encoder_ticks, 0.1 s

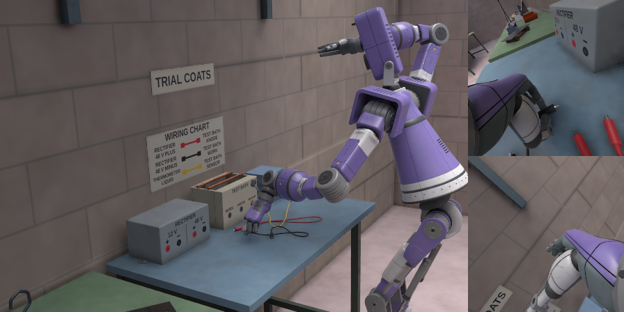R joints 35 142 46 135 -97 56 -1, 389 -89 681, 77 61 -16, 61 -79 -6, 96, tips 15 -12 123, 21 106 124, 4 106 125, -13 107 122. L joints 35 48 -27 94 12 -90 119, 459 439 19, 23 -2 -97, 5 -100 3, 1, tips 17 -36 105, 18 -58 107, 6 -45 63, -10 -43 56. Torso joints 467. Base. Camera -595 2048 784, 55 -80 -23, -83 -56 -5
2449,3664,2576,3582,944,2686,2033,96,15,-12,123,21,106,124,4,106,125,-13,107,122,2449,2596,1745,3113,2183,1022,3406,1,17,-36,105,18,-58,107,6,-45,63,-10,-43,56,467,0,0,2048

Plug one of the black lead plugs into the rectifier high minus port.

2449,3664,2576,3582,944,2686,2034,96,15,-12,123,21,106,124,4,106,125,-13,107,122,2449,2613,1763,3050,2192,1114,3373,0,20,-54,95,22,-41,97,6,-45,63,-10,-42,56,467,0,0,2048
